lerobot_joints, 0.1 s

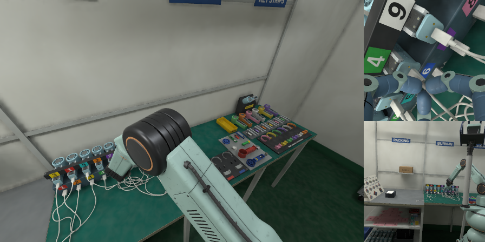R joints -26 39 99 73 -24 125, 618 216 93, 69 -5 -72, -72 0 -70, 7, tips 0 -12 131, 10 5 131, -10 5 131. Torso joints 266. Base. Camera 51 169 731, 71 -38 -59, -47 -88 0
{"j1.pos": -25.8, "j2.pos": 39.3, "j3.pos": 99.2, "j4.pos": 73.4, "j5.pos": -23.8, "j6.pos": 124.5, "grip.pos": 5, "thumb_x.pos": 0.0, "thumb_y.pos": -11.8, "thumb_z.pos": 131.5, "index_x.pos": 9.8, "index_y.pos": 5.1, "index_z.pos": 131.3, "middle_x.pos": -9.7, "middle_y.pos": 5.3, "middle_z.pos": 131.2, "t1.pos": 266.3, "forward.pos": 0.0, "left.pos": 0.0, "turn_left.pos": 0.0}

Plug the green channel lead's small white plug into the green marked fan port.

{"j1.pos": -26.3, "j2.pos": 39.5, "j3.pos": 102.1, "j4.pos": 60.1, "j5.pos": -28.1, "j6.pos": 137.8, "grip.pos": 14, "thumb_x.pos": 0.0, "thumb_y.pos": -17.8, "thumb_z.pos": 132.5, "index_x.pos": 16.8, "index_y.pos": 9.1, "index_z.pos": 132.3, "middle_x.pos": -16.7, "middle_y.pos": 9.3, "middle_z.pos": 132.2, "t1.pos": 266.3, "forward.pos": 0.0, "left.pos": 0.0, "turn_left.pos": 0.0}
